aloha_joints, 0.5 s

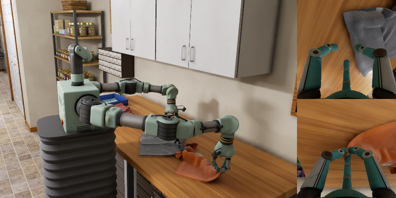R joints 84 49 -84 45 -122 107 60, 587 -499 85, 1 10 -99, 14 98 10, 4, tips 0 -6 146, 10 7 146, -9 9 146. L joints 86 14 -94 43 -105 98 -112, 648 117 70, -7 -23 -97, -32 -92 24, 51, tips 0 34 147, 29 -16 147, -29 -17 146. Torso joints 480. Base. Camera -194 -1433 765, 38 88 -28, 92 -39 1
[1.508, 0.252, -1.638, 0.752, -1.835, 1.704, -1.955, 0.36, 0.000, 0.034, 0.147, 0.029, -0.016, 0.147, -0.029, -0.017, 0.146, 1.472, 0.853, -1.460, 0.788, -2.134, 1.865, 1.049, 0.03, 0.000, -0.006, 0.146, 0.010, 0.007, 0.146, -0.009, 0.009, 0.146, 0.480, 0.000, 0.000, 0.000]

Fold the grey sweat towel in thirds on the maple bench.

[1.488, 0.067, -1.713, 0.550, -1.877, 1.700, -2.113, 0.36, 0.000, 0.033, 0.147, 0.029, -0.016, 0.147, -0.029, -0.017, 0.146, 1.473, 0.854, -1.460, 0.793, -2.135, 1.866, 1.053, 0.12, 0.000, 0.014, 0.132, -0.017, -0.010, 0.126, 0.014, -0.008, 0.127, 0.480, 0.000, 0.000, 0.000]
